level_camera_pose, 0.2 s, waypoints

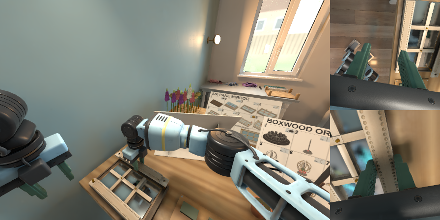R -119 454 363, -1 100 0, 51 0 86, 29. L -273 291 178, -2 99 12, 65 -8 76, 44. Base. Head -14 26. Camera 517, 0 44 90, 100 0 0
R470613341499600500551500586029 L432573294498599512565492576044 B500500500 E500500

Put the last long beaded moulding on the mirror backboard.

R470616341499600501552499586000 L432573294499599512565491576044
